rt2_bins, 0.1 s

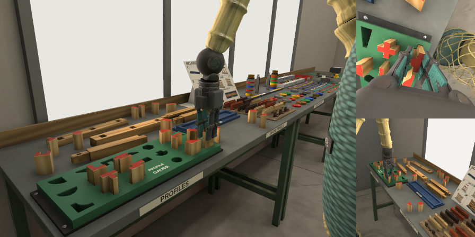R 508 -228 71, 0 0 -100, -94 34 0, 22. Base. Camera 300 518 354, 37 -88 -29, -92 -39 1

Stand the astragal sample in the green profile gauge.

0 128 128 124 128 128 128 224 128 128 128
